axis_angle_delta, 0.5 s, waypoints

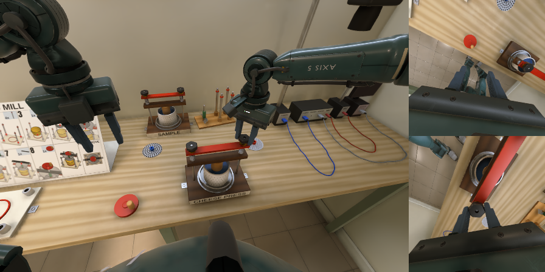R 480 -84 216, 0 0 -100, 55 83 0, 33. L 333 236 316, 0 0 -100, 50 -87 0, 47. Base. Head 5 42. Camera 113 7 546, 74 6 -67, 9 -100 0

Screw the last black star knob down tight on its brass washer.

right position: -0.1 0.0 -0.1; rotation: 0.00 0.01 -1.00 50.7; gripper: 3.1
left position: 0.0 0.0 0.0
base: 0.0 0.0 0.0
head: -0.2 0.0
